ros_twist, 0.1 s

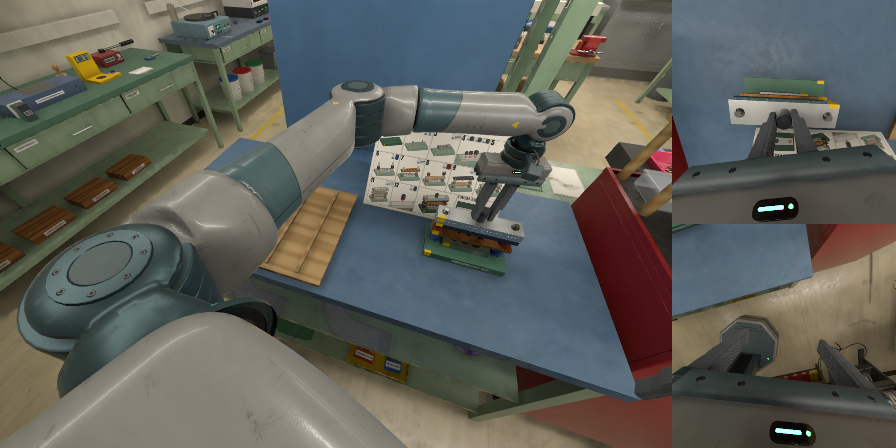R 439 -284 233, 0 0 -100, 0 -100 0, 128. L 704 78 157, 0 0 -100, -56 83 0, 26. Base. Head 42 48. Camera 115 51 637, 49 45 -75, 67 -74 0

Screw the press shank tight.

right_twist: {linear: {x: 0.000, y: 0.000, z: 0.000}, angular: {x: 0.00, y: 0.00, z: 0.00}}
right_gripper: {position: 0.128}
left_twist: {linear: {x: 0.000, y: 0.000, z: 0.000}, angular: {x: 0.00, y: 0.00, z: -2.10}}
left_gripper: {position: 0.000}
cmd_vel: {linear: {x: 0.000, y: 0.000}, angular: {z: 0.00}}
head: {pan: 0.00, tilt: 0.00}
